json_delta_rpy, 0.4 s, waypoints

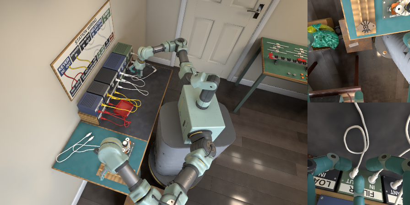R 373 -534 78, 26 -10 -96, 51 86 5, 24, tips 0 -20 132, 18 10 132, -17 10 133. L 458 281 310, 0 0 -100, 0 -100 0, 142, tips 0 82 147, 71 -41 147, -71 -41 147. Base. Camera 352 508 1190, -8 -55 -83, -100 6 5

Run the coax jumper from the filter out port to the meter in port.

{"right": {"position": {"x": -56.7, "y": -30.0, "z": 7.4}, "rotation": {"roll": 8.8, "pitch": 6.1, "yaw": -39.3}, "thumb": {"thumb_x": 0.0, "thumb_y": -0.5, "thumb_z": 0.3}, "index": {"index_x": 0.3, "index_y": 0.4, "index_z": 0.5}, "middle": {"middle_x": -0.1, "middle_y": 0.1, "middle_z": -0.1}}, "left": {"position": {"x": -0.1, "y": -0.3, "z": 0.2}}, "base": {"forward": 0.1, "left": 0.0, "turn_left": 0.0}}
